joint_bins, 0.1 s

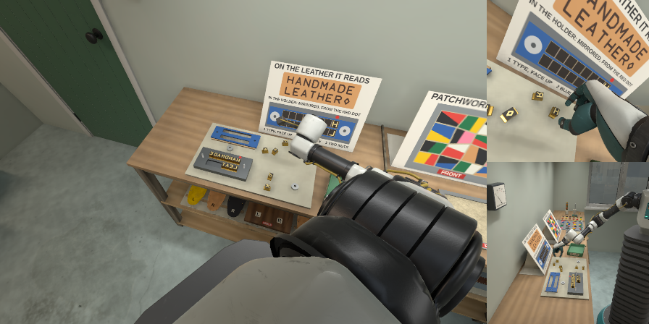R joints -16 49 92 11 -63 78, 340 -585 67, 0 0 -100, 45 -89 0, 16, tips 15 25 125, 15 68 125, 6 43 74, -10 41 66, -21 39 60. Torso joints 447. Base. Head -38 55. Camera 47 -51 739, 45 -36 -82, -62 -78 0

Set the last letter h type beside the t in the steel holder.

133 122 123 124 128 123 41 128 128 128 128 128 128 128 128 128 128 128 128 128 128 128 128 128 128 128 128 128
